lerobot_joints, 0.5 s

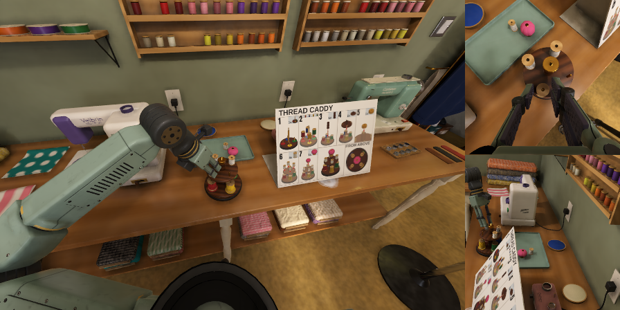R joints -73 88 63 135 79 85 -16, 607 -36 138, 29 -33 -90, -75 -66 0, 33. Torso joints 562. Base. Camera 237 -20 536, 71 -18 -68, -25 -97 0
{"j1.pos": -72.6, "j2.pos": 88.4, "j3.pos": 63.1, "j4.pos": 134.8, "j5.pos": 78.8, "j6.pos": 84.6, "j7.pos": -15.8, "grip.pos": 27, "t1.pos": 561.7, "forward.pos": 0.0, "left.pos": 0.0, "turn_left.pos": 0.0}

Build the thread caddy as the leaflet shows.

{"j1.pos": -64.6, "j2.pos": 99.9, "j3.pos": 62.5, "j4.pos": 124.6, "j5.pos": 80.3, "j6.pos": 84.5, "j7.pos": -34.2, "grip.pos": 27, "t1.pos": 561.8, "forward.pos": -0.1, "left.pos": 0.1, "turn_left.pos": 0.0}
